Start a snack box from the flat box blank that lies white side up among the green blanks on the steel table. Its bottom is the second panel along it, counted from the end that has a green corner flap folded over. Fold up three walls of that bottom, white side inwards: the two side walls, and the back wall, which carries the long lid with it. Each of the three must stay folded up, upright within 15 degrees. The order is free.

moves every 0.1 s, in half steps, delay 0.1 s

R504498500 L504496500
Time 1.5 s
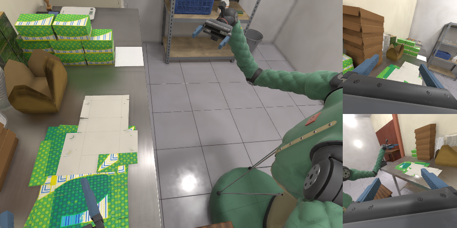C553 R548605424445507417416500555110e660695485 L457595271451507587587505549110e558686187

Le503490490
Le513478475
Le517468468
Le518464466
Le517464468
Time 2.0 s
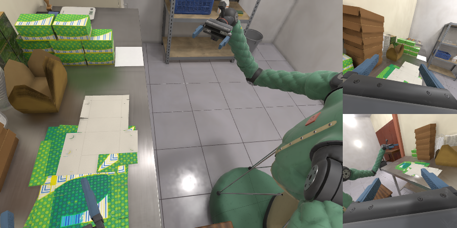C553 R549605424445507416416500555110e660695485 L457595271451507587587505549110e561682182

Le515464469
Le515464471
Le515464471
Le515466473
Le510464477
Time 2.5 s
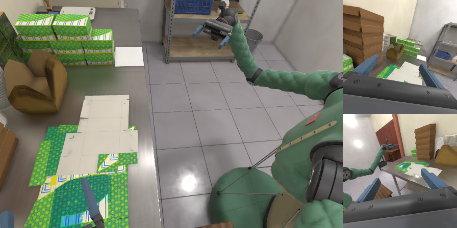C553 R549605424445507416416500555110e661695485 L458595271451507587587505549110e566673174

hold
hold
hold
R483506488505506494460 L502510516496502500480
R465514472507512487460 L501524534494506497500
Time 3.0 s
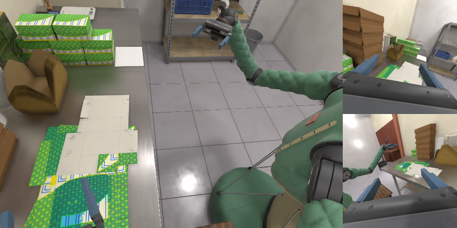C553 R548605424445508417417501555110e660695485 L457596271451507587587505549110e568669171

R446522458512516481460 L499536548490508497500
R437530451515520475460 L500544556488510497500e482468494
R431534449517522474460 L502548562488510495500
R433534449517522474460e435452505 L502550561488510495500
R433536449517522474472 L502550561486510495500
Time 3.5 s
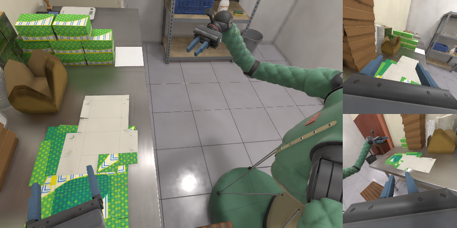C553 R532613412436529429427509568018e652684490 L456607285458517589591505541090e565664170

R433538449517522474500 L502552561486510495500
R435538451517522474500 L502550559488510495500
R437540449517522474500 L502552557488510495500
R439540452517522474500 L502552555486510495500
R439544452517522474500 L502554557486510495500
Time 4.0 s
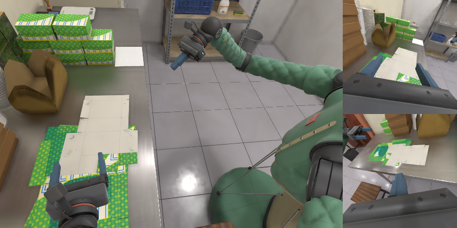C553 R514624398435554447445513582000e633671488 L456622301468529590595505532090e558655171

R439544452517522474500 L500554556486510497500e461434504
R442546454517522474500 L501554552488510497500
R444548454517522474500 L503556551488510495500
R444552454517522474500e416470441 L503558551486510495500
R446552456517522476500 L503558551486510495500
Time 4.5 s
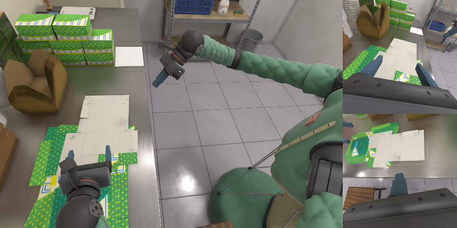C553 R497638386442576470465511593000e611660478 L455638315478541589597503522090e549641172

R448554459517522476500 L503558549486510495500
R452556461517522476500 L502558544488510495500
R456558461517520476500 L504558543488510497500
R469544471512516481500 L503546530490508497500
R484526484507510489500 L504526517494504497500
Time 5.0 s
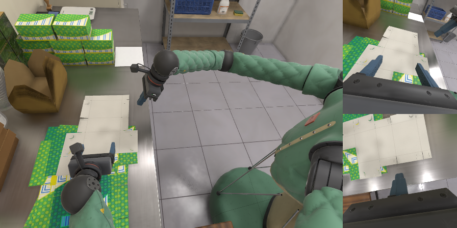C553 R484654375458590492485502599000e592652461 L454655327488551585599501513090e537619178

R495510493505504494500 L507508509
hold
hold
hold
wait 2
R504494502
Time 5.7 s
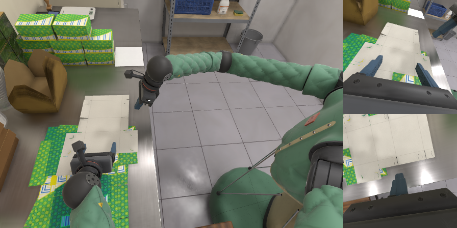C553 R482656373461592495488500599000e588651457 L454658329490553584599500512090e534612181

hold
hold
hold
R496508502501502492500 L498512502
R489518505502502484500 L491528507500502500500
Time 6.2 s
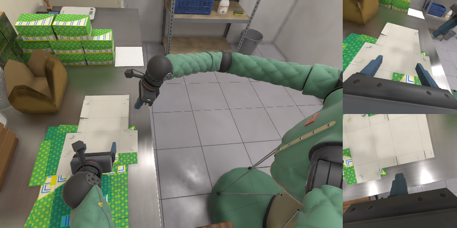C553 R482656374462592496488500599000e589650457 L454658329490553584599500512090e534612181

R485524505502500480500 L493532505
R485522505502500480500 L500524500
R490516501502502482500 L506516497
R496514502502502482500 L506512497
R498514500502500482500e479482474 L506506499
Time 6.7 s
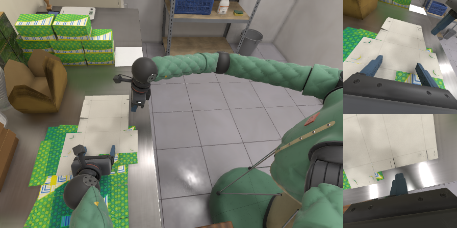C553 R478662375479598498489500599000e584648451 L453666330491553585599500511090e531607184

R498514500502500480500e474458477 L504504500
R496516500503500472500e470434475 L504504498
R498520500503500468500e465428466 L504504498
R498516500502500478500e477450473
R500514502e489478487
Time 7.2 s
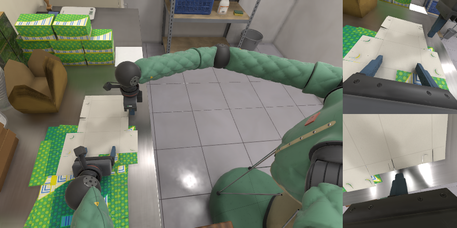C553 R477668374502600500489500599000e578636447 L452668331491552585599500511090e530606185

R502512502
R502508500
R502504500
hold
hold
R498500500 L504502496
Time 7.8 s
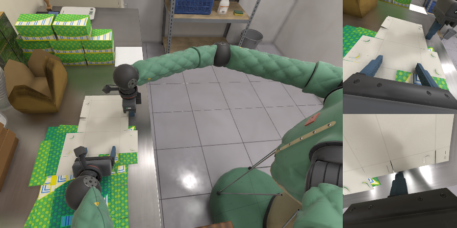C553 R477671374503600500489500599000e577633446 L453668331490552585599500511090e530607185

R494498499
R492498499 L504504498
R492498497500500502500
R494494497499500514500
R494492497497500528500
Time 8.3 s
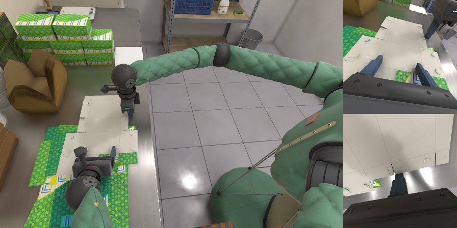C553 R475671374502600500489500599000e577632445 L452668331490552585599500511090e530607185

R496490500496500536500
R496488502496500538500
R494490499496500538500
R494490499496500538500
R494492499496500538500
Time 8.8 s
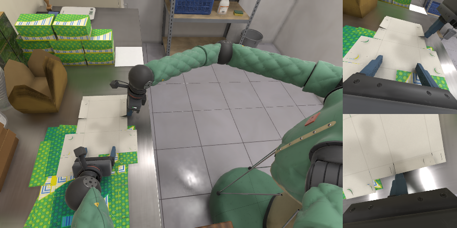C553 R473669374470595497489500599000e583636455 L453668330490552585599500511090e530607185

R492490499496500538500
R492492501494498538500
R489494507494498538500
R486498515496500538500
R484502522496500538500
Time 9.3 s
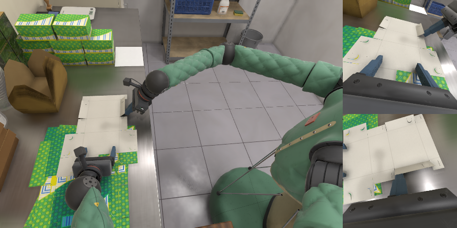C553 R470668375439579493489500599000e592643465 L453668331490552585599500511090e530607185

R483500528496496538500
R484496535496492538500
R484492535494494538500
R485492533494498536500
R485486529497500526500
